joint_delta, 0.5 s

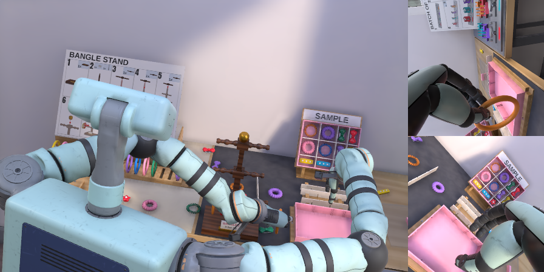R joints 75 74 -52 79 103 -68 25, 653 -360 934, 0 0 -100, 96 28 0, 38, tips 12 14 104, 18 65 106, 3 65 105. L joints 116 0 -107 70 40 -47 62, 552 -254 865, 76 4 -65, -14 98 -11, 4, tips 12 -30 105, 17 -46 105, 3 -47 105. Torso joints 173. Base. Camera -542 -430 1801, 79 31 -53, 41 -91 9

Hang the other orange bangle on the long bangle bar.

R501502500502501499501501t500500500i500500500m500500500 L442556503449432599428496t501492498i500504499m500502499 B500500500
